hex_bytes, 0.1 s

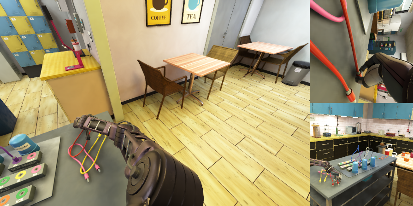R -435 581 533, -1 74 67, -100 0 -1, 1, tips 12 30 104, 14 50 106, 6 36 58, -8 33 52, -17 33 47. Base. Head -78 37. Camera 596, 0 60 80, 100 0 0

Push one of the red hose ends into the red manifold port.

7C17F97BF800800800FFF7FF7B38267F784C8338008008008017FF7F3800800800800800800800800
